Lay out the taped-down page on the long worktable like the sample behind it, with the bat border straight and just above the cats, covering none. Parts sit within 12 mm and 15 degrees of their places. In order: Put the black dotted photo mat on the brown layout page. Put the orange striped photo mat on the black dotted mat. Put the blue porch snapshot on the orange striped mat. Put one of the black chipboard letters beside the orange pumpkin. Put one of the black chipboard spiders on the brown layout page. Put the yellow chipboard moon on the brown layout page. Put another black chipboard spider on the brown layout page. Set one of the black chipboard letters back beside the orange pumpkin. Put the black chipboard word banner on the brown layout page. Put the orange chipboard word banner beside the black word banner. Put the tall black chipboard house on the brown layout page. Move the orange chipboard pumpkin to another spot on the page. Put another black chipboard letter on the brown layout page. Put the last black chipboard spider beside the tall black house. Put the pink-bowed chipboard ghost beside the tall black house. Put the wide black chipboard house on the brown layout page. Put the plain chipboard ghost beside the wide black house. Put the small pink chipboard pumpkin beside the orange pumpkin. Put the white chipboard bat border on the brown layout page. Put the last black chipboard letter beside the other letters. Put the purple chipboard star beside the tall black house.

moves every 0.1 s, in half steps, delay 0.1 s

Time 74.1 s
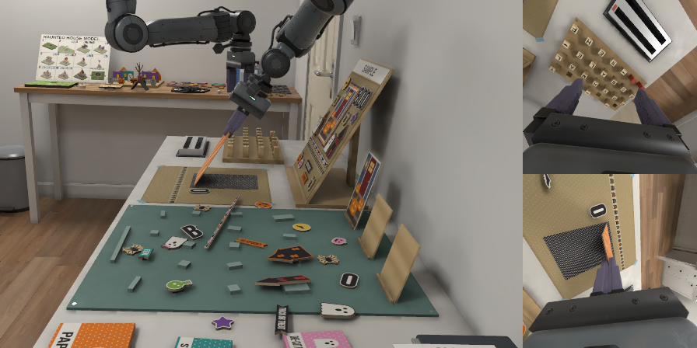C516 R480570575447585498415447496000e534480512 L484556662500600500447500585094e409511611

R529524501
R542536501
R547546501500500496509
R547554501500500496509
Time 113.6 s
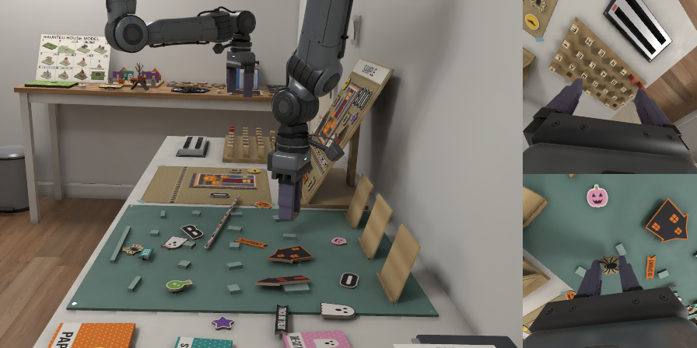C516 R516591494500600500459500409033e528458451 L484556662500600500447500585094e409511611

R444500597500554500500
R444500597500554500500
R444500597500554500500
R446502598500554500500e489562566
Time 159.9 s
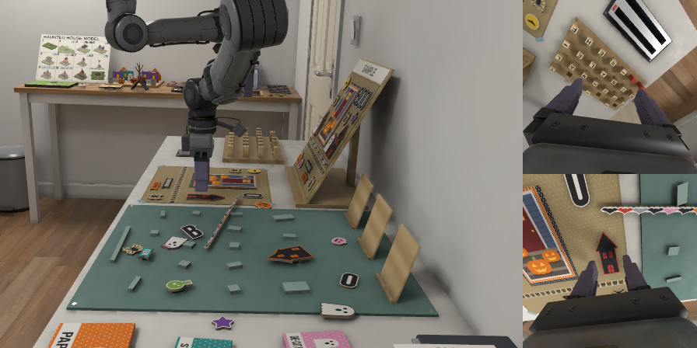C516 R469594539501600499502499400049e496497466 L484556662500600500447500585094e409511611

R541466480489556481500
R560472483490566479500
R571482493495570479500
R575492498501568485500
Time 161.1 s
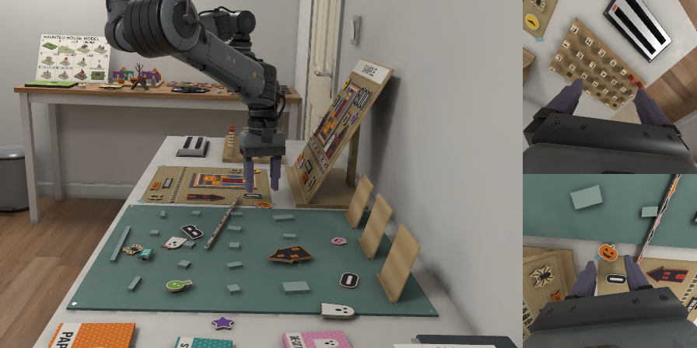C516 R504592533502600498404501473050e459502465 L484556662500600500447500585094e409511611

R503502499
hold
hold
R501514498500508500500
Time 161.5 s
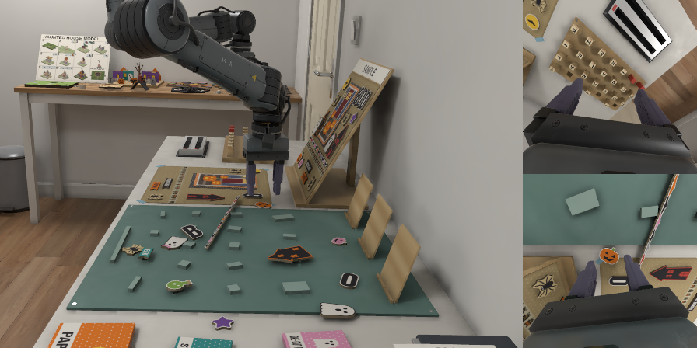C516 R505594532500600500403500477050e457502467 L484556662500600500447500585094e409511611

R502530501500516500500
R501532503500512500500
R502526501
R501516498
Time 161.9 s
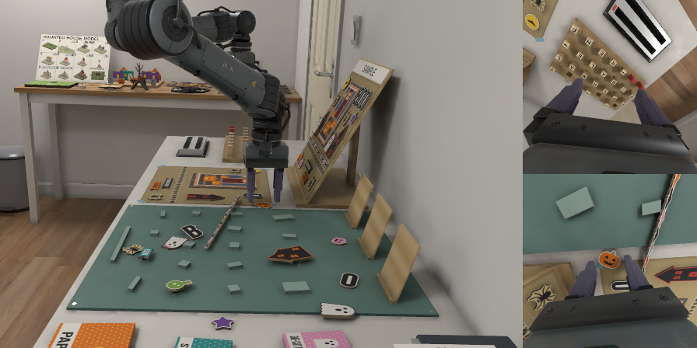C516 R505599532500600500401500485050e458503468 L484556662500600500447500585094e409511611

R498508499
hold
hold
R500500500501502498481
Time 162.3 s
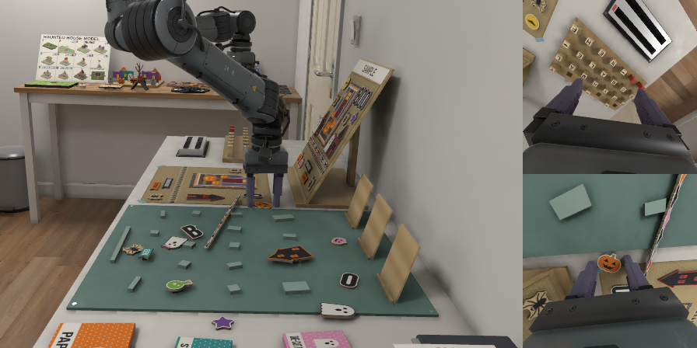C516 R505601532500600500401500485050e459503468 L484556662500600500447500585094e409511611

hold
R500500500500500500500
hold
hold
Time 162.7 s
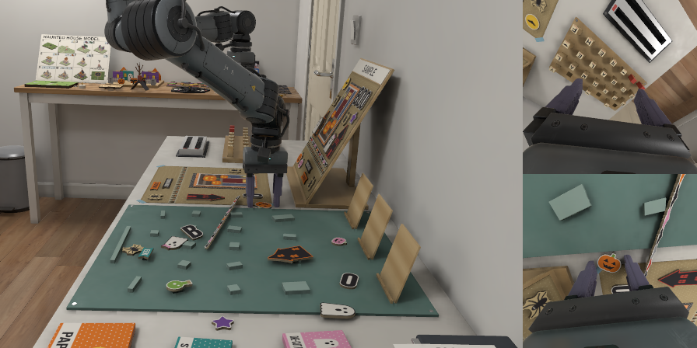C516 R505601532500600500401500485050e459503468 L484556662500600500447500585094e409511611

hold
R500498500
R500490500
R501478498500500500493
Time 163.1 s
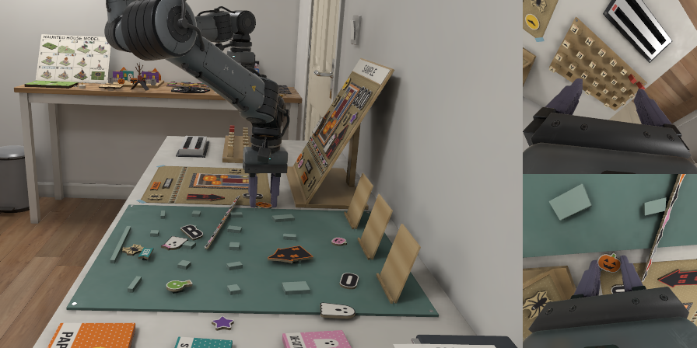C516 R505601532500600500401500485038e459503468 L484556662500600500447500585094e409511611

R500468500
R500464500
R500476500
hold
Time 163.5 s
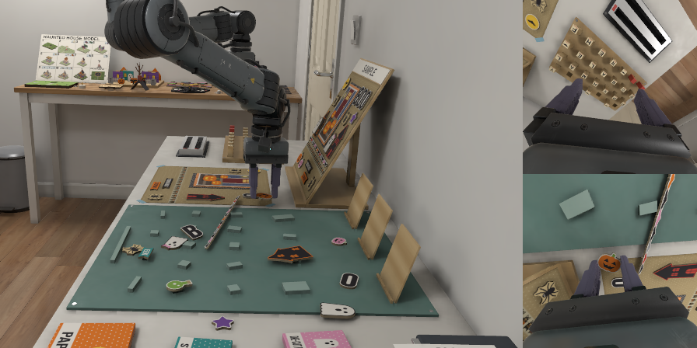C516 R505594532500600500401500485038e456502468 L484556662500600500447500585094e409511611

hold
hold
R490496511500492500500
R477490524500480500500
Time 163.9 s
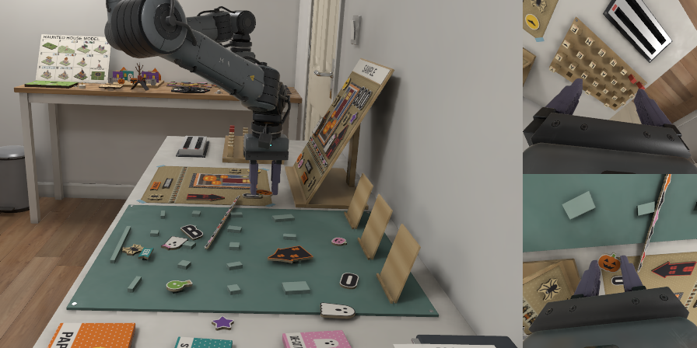C516 R505593532500600500401500485038e455502468 L484556662500600500447500585094e409511611

R458488544498462499500
R440488562500444500500
R427492573500434500500
R418496578499428502500
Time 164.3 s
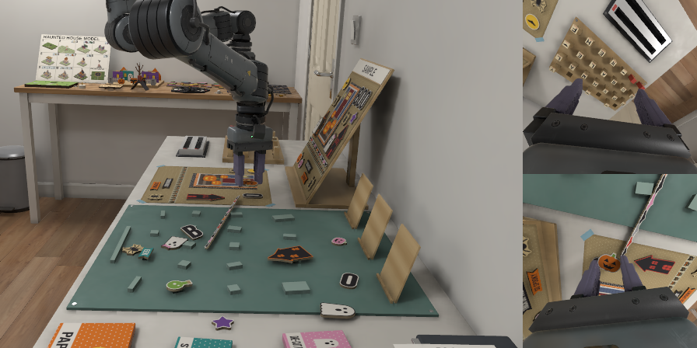C516 R494591543501600500412501452038e463502466 L484556662500600500447500585094e409511611

R417500581501426503500
R416500583502426501500
R417500581500426500500
R417500581499426502500
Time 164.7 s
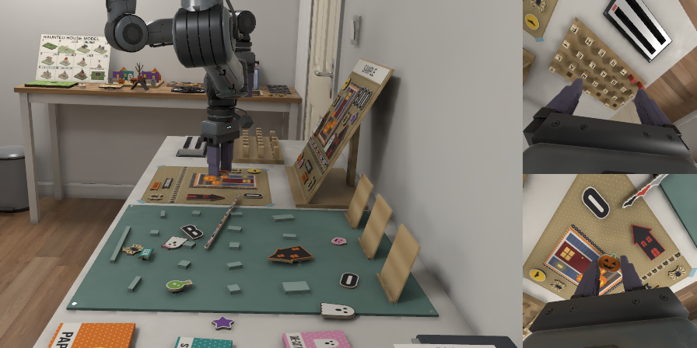C516 R476591561501600500452500412038e477506475 L484556662500600500447500585094e409511611

R414500582501428503500
R415500580502428501500
R417504579500426500500
R418510582499426502500
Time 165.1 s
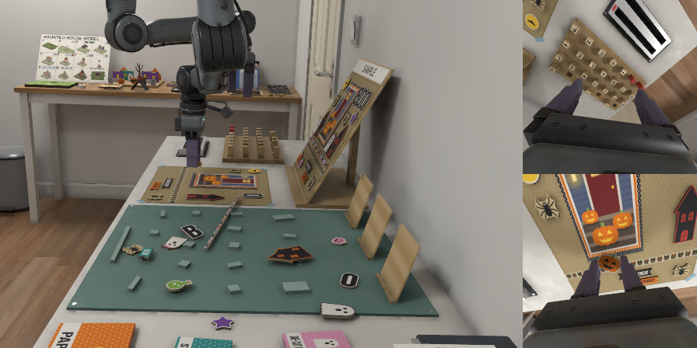C516 R457591579501600500508500400038e481510495 L484556662500600500447500585094e409511611

R423516578499432502500
R431520566500440500500
R452524547502458501500
R470526528501474503500
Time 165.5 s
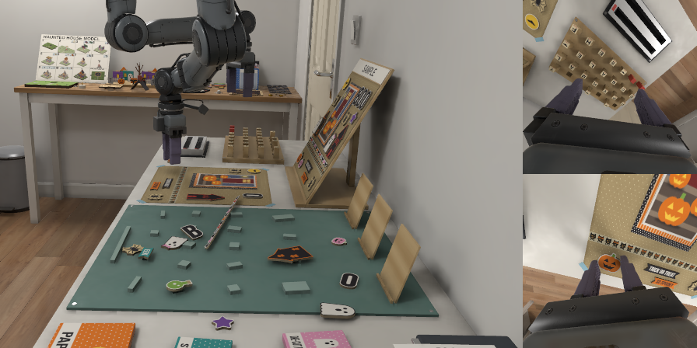C516 R441595595501600500554500416038e479509521 L484556662500600500447500585094e409511611

R488524510499488502500
R498518504
R500512500
R500508500500500500510
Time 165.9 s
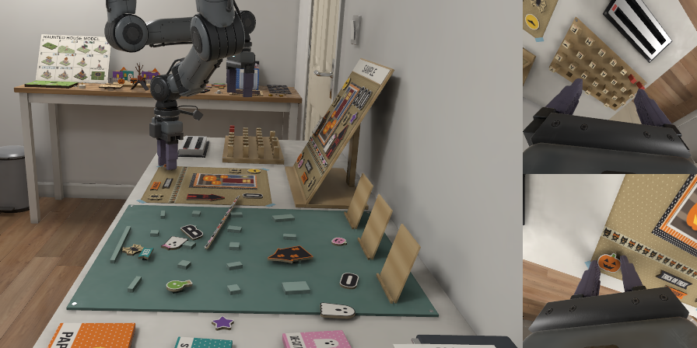C516 R438600597500600500561500421038e477507529 L484556662500600500447500585094e409511611

R500504500500500500506
hold
hold
hold
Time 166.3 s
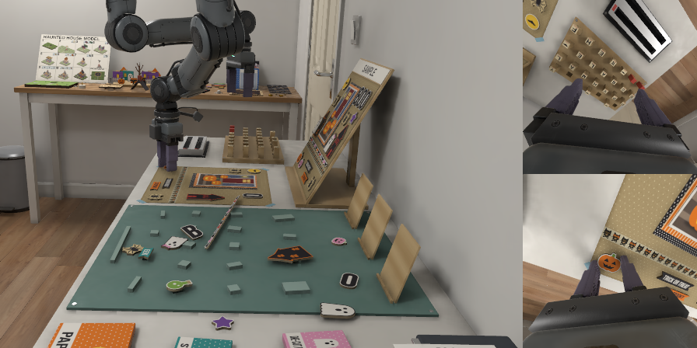C516 R438600597500600500561500421044e477506530 L484556662500600500447500585094e409511611

hold
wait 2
R500490500
R501482498500500500518
R503474486
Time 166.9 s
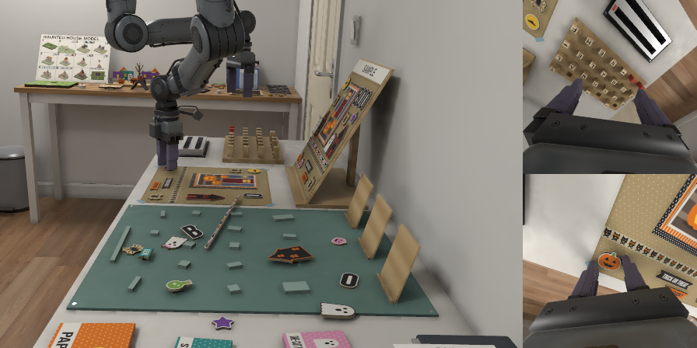C516 R438598597500600500561500421044e478507528 L484556662500600500447500585094e409511611

R507470468e509512451
R516470441500498500500e517516426
R522474417e528512409
R528484400500498500500e536504402
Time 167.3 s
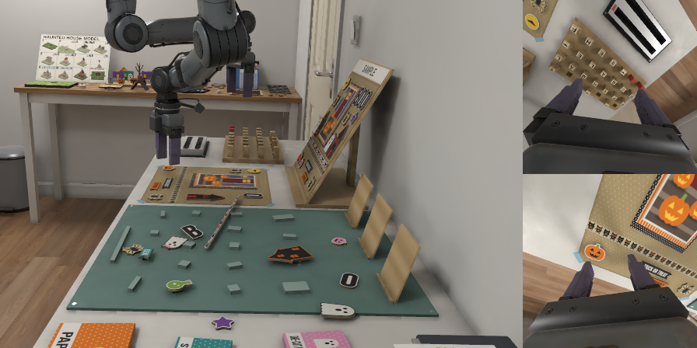C516 R441592588500600500562500421062e480509519 L484556662500600500447500585094e409511611

R530492392500496500500e544496399
R530496387
R530500387500498500500
R530502387500496500500
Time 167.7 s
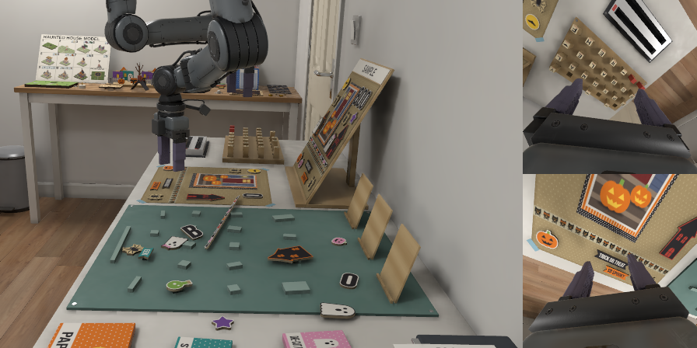C516 R447590564500600501563501422062e489508497 L484556662500600500447500585094e409511611

R532500388498496499500
R529500389498496499500
R528502391
R531502390500498500500
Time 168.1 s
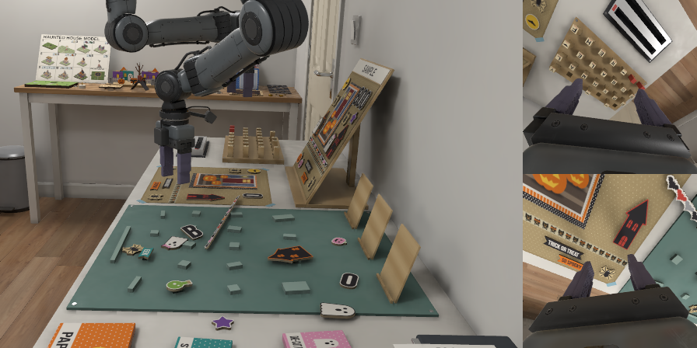C516 R454590539500600500565500424062e505499481 L484556662500600500447500585094e409511611

R532500388500496500500e559438449
R530500387
R527500388499498502500
R530500392500498500500e510444427
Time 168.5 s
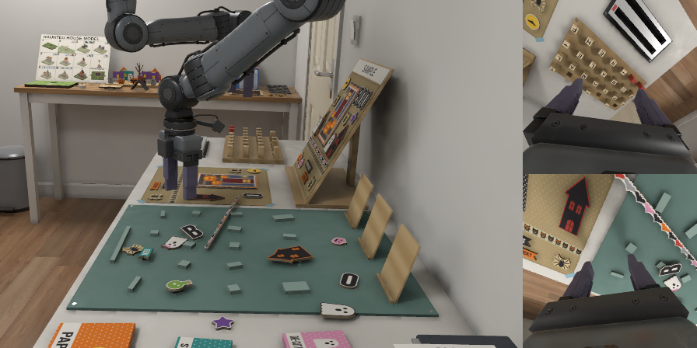C516 R461590514500600500567500426062e519486470 L484556662500600500447500585094e409511611

R530502392500496500500e485444410
R525502392e477444417
R526502408501498498500e484452438
R519508436501498498500
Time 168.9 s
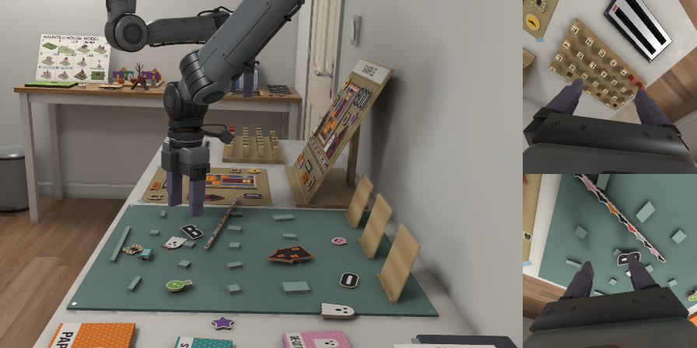C516 R467591490500600500568500427062e518473453 L484556662500600500447500585094e409511611

R510512462
R505510485
hold
hold
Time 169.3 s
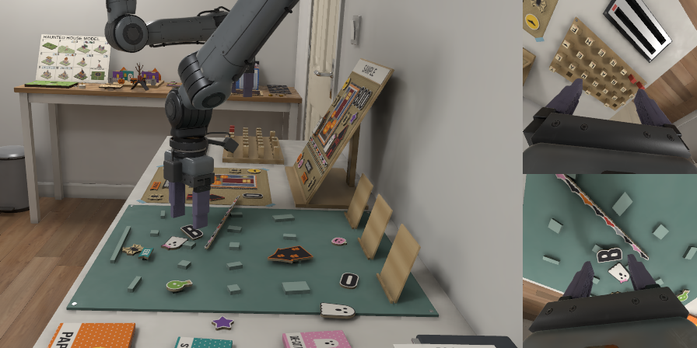C516 R469592483500600500569500428062e517469448 L484556662500600500447500585094e409511611

hold
hold
R500516500
R500530500
R500532500
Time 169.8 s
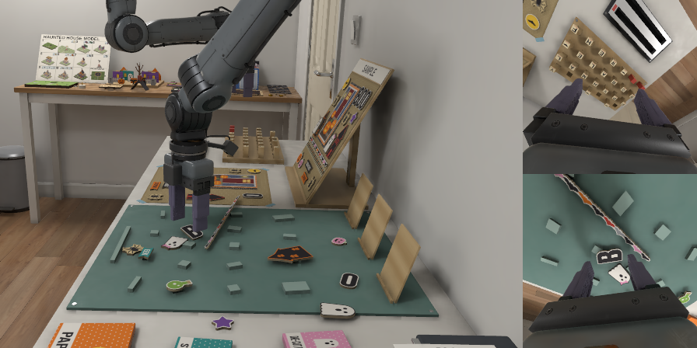C516 R469595483500600500569500428062e517470449 L484556662500600500447500585094e409511611

R500526500
R498516499
R498508499
hold
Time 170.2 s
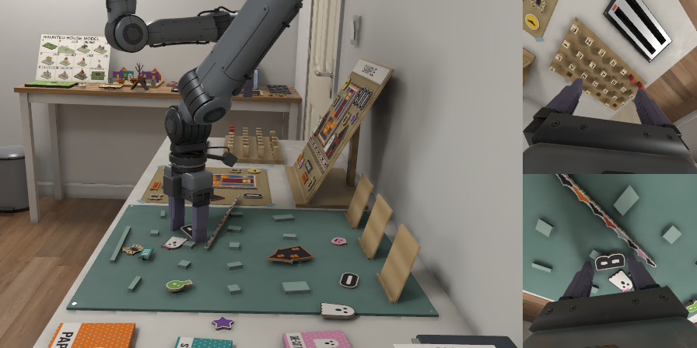C516 R469600483500600500569500428062e516474451 L484556662500600500447500585094e409511611

hold
R502500501500500500480
hold
hold
hold
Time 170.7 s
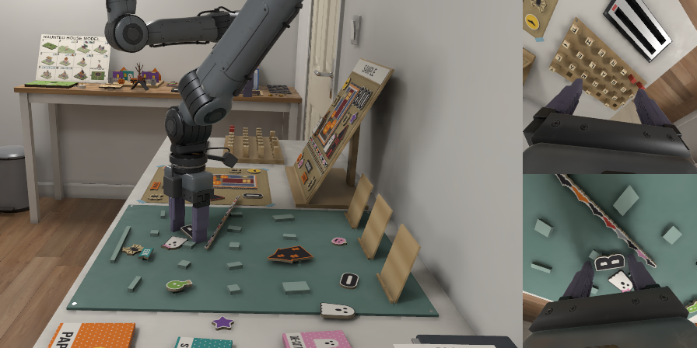C516 R469600483500600500569500428062e516474451 L484556662500600500447500585094e409511611

hold
hold
R500494500
R500484500
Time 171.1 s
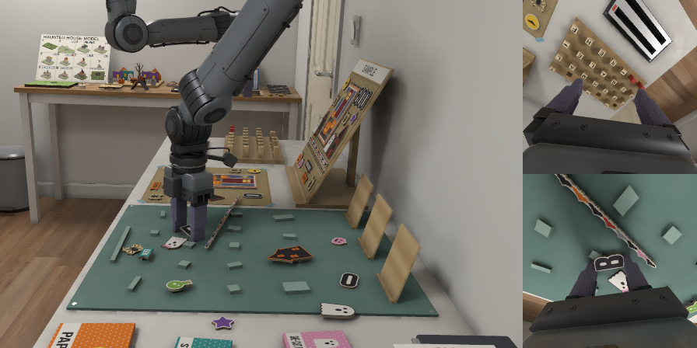C516 R469600483500600500569500428048e516474451 L484556662500600500447500585094e409511611

R501474498
R500464500
R500468500
hold
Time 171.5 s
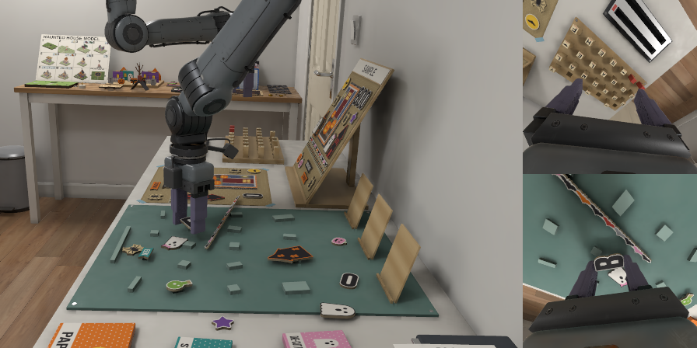C516 R469594483500600500569500428048e517471449 L484556662500600500447500585094e409511611

R500498500
hold
hold
R504496513500510500500
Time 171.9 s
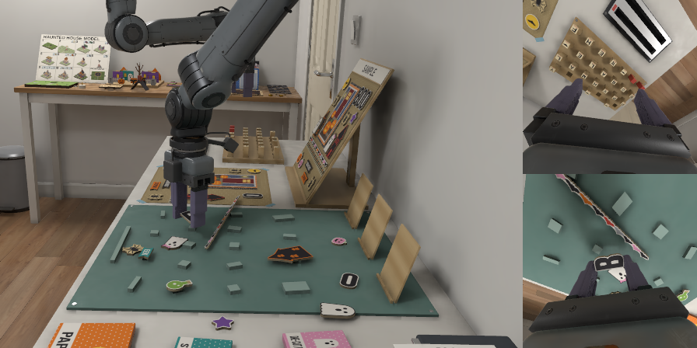C516 R469592483500600500569500428048e517469448 L484556662500600500447500585094e409511611

R512490530500524500500
R520490557499546502500
R531494581499568502500
R538498598500582500500
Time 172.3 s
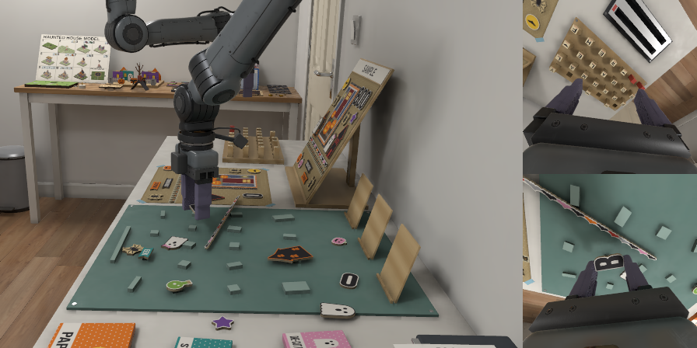C516 R473591492500600500547500412048e517469448 L484556662500600500447500585094e409511611

R540500603500588500500
R539500605500590500500
R543500607500592500500e493548546
R541500606500592500500e487552552
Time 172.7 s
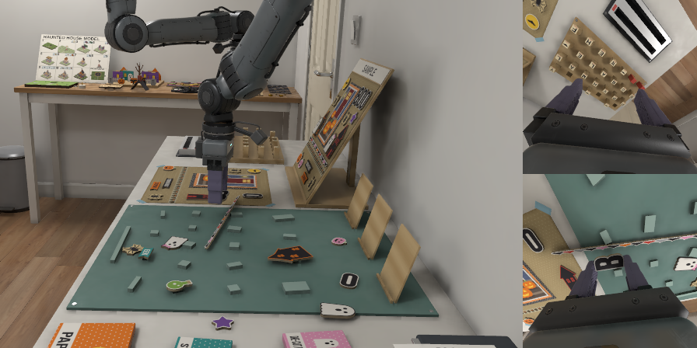C516 R482591515500600500482500402048e517477454 L484556662500600500447500585094e409511611

R543500607500592500500
R541506606499592502500
R539514605499590502500
R537520599500584500500
